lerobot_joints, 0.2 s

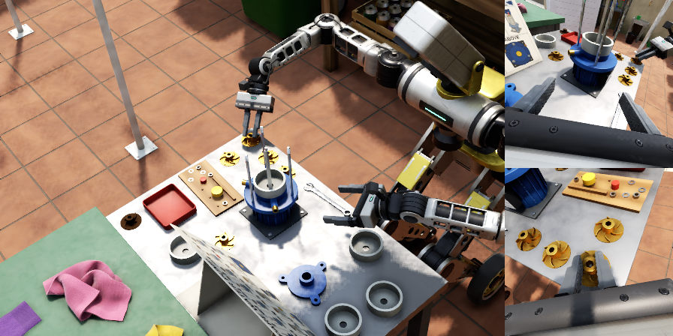R joints 96 96 -94 102 -62 49 -38, 459 -418 46, 63 43 -64, 56 -83 0, 21. L joints 91 49 -87 107 -74 23 -15, 514 24 129, 42 -85 -32, -90 -44 0, 100. Torso joints 159. Base. Camera 1283 850 1438, -38 -59 -71, -78 62 -10
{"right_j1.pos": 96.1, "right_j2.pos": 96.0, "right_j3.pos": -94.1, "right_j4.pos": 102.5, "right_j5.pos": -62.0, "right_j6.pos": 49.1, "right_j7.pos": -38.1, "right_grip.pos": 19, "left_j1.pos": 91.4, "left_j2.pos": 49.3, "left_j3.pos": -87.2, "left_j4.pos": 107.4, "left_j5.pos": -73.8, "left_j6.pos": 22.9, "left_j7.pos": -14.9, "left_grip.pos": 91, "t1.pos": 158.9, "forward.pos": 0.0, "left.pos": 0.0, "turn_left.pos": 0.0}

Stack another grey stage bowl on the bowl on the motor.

{"right_j1.pos": 98.6, "right_j2.pos": 95.1, "right_j3.pos": -87.7, "right_j4.pos": 102.3, "right_j5.pos": -64.2, "right_j6.pos": 56.2, "right_j7.pos": -31.8, "right_grip.pos": 0, "left_j1.pos": 82.3, "left_j2.pos": 57.1, "left_j3.pos": -80.0, "left_j4.pos": 109.5, "left_j5.pos": -63.4, "left_j6.pos": 26.8, "left_j7.pos": -31.2, "left_grip.pos": 91, "t1.pos": 159.0, "forward.pos": -0.1, "left.pos": 0.0, "turn_left.pos": 0.0}
